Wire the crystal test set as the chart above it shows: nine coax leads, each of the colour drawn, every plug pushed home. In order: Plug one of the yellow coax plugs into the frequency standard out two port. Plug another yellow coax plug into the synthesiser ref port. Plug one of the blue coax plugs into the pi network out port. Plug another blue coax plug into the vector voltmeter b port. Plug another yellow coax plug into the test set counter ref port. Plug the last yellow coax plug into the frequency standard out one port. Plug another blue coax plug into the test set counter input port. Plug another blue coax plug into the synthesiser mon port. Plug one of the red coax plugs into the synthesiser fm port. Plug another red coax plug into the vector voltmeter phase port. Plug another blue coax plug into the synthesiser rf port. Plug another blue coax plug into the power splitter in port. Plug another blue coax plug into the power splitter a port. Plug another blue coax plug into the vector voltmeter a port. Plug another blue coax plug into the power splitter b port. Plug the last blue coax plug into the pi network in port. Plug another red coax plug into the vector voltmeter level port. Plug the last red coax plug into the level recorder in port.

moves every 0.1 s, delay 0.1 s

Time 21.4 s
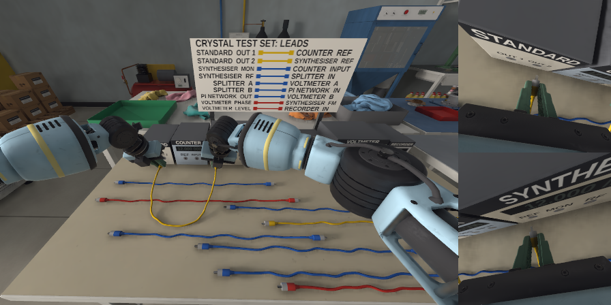C536 R490599367485589542598517498013e558545296 L435599369516589542598483498013e386542281 E500537

R503500509 L497500509
R501500509 L500500509
R500501510 L501500509
R501502511 L500500510
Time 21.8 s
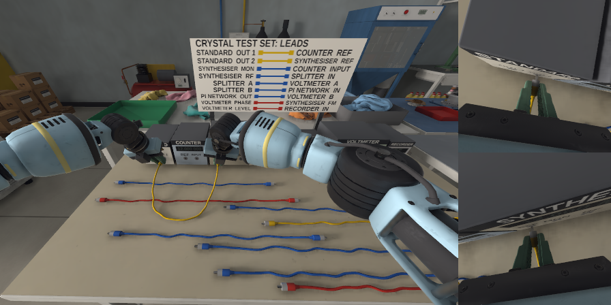C536 R491599371485589542598517498013e556546296 L434599373517589542598483498013e389543283 E500537

R501503513501500500500 L500501513
R501503515 L500502514
R501503515 L500502513
hold
